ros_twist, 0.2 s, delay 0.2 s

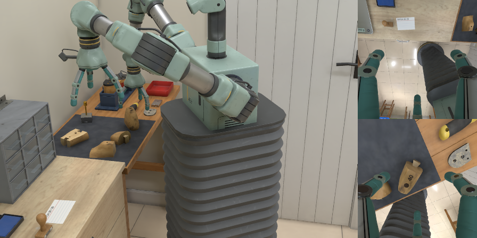R 183 -549 114, 0 -1 -100, -100 2 0, 124, tips 0 -70 146, 60 35 146, -61 35 146. L 450 51 433, 0 0 -100, 0 -100 0, 142, tips 0 82 147, 71 -41 147, -71 -41 147. Base. Camera 657 1464 1001, -29 -86 -43, -94 33 -3

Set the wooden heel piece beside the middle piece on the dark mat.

right_twist: {linear: {x: 0.000, y: 0.000, z: 0.000}, angular: {x: 0.00, y: 0.00, z: 0.00}}
right_gripper: {position: 0.124}
right_thumb: {thumb_x: 0.000, thumb_y: 0.000, thumb_z: 0.000}
right_index: {index_x: 0.000, index_y: 0.000, index_z: 0.000}
right_middle: {middle_x: 0.000, middle_y: 0.000, middle_z: 0.000}
left_twist: {linear: {x: 0.000, y: 0.000, z: 0.000}, angular: {x: 0.00, y: 0.00, z: 0.00}}
left_gripper: {position: 0.142}
left_thumb: {thumb_x: 0.000, thumb_y: 0.000, thumb_z: 0.000}
left_index: {index_x: 0.000, index_y: 0.000, index_z: 0.000}
left_middle: {middle_x: 0.000, middle_y: 0.000, middle_z: 0.000}
cmd_vel: {linear: {x: 0.000, y: 0.000}, angular: {z: 0.00}}
